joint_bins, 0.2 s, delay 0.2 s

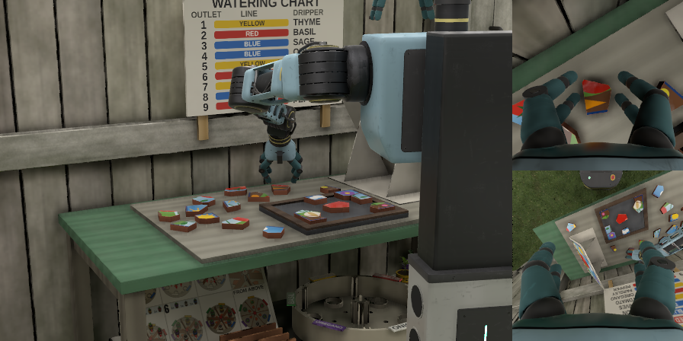R joints 147 6 -119 61 148 -104 -43, 442 -37 504, 0 0 -100, 0 100 0, 112, tips 19 -66 131, 19 66 131, -19 66 131, -19 -66 131. L joints 79 29 -102 56 -102 39 -66, 704 210 61, 53 -11 -84, -21 -98 0, 54, tips 19 35 132, 19 -35 131, -19 -35 131, -19 35 131. Torso joints 737. Base. Camera -1264 549 545, 96 -13 -23, -14 -99 -1

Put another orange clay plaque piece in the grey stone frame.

128 128 128 128 128 128 128 255 128 128 128 128 128 128 128 128 128 128 128 128 125 125 128 123 129 125 126 124 128 128 128 128 128 128 128 128 128 128 128 128 128 128 128 128
